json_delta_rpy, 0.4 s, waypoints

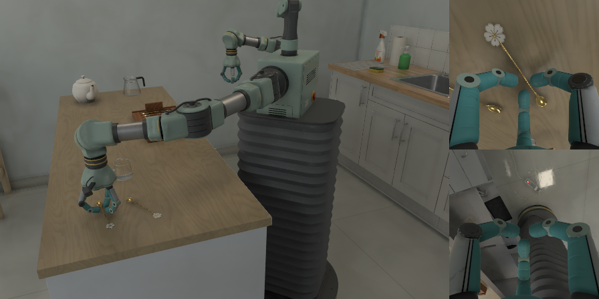R 450 -406 1085, -1 0 -100, -100 0 1, 17, tips 0 -16 133, 14 8 133, -15 8 132. L 346 746 982, 0 0 -100, 59 81 0, 21, tips 0 19 133, 16 -9 133, -16 -9 133. Base. Camera -385 1449 1598, 39 -82 -41, -91 -42 -1

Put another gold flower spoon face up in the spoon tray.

{"right": {"position": {"x": 0.0, "y": 0.1, "z": 0.1}, "rotation": {"roll": 0.1, "pitch": -0.1, "yaw": 0.0}, "thumb": {"thumb_x": 0.0, "thumb_y": 0.1, "thumb_z": -0.1}, "index": {"index_x": -0.2, "index_y": -0.1, "index_z": -0.2}, "middle": {"middle_x": 0.6, "middle_y": 0.0, "middle_z": 0.3}}, "left": {"position": {"x": -1.6, "y": -1.3, "z": -7.5}, "rotation": {"roll": 0.0, "pitch": -0.1, "yaw": 0.0}, "thumb": {"thumb_x": 0.0, "thumb_y": 0.1, "thumb_z": 0.0}, "index": {"index_x": 0.1, "index_y": 0.0, "index_z": -0.1}, "middle": {"middle_x": -0.1, "middle_y": -0.1, "middle_z": -0.1}}}
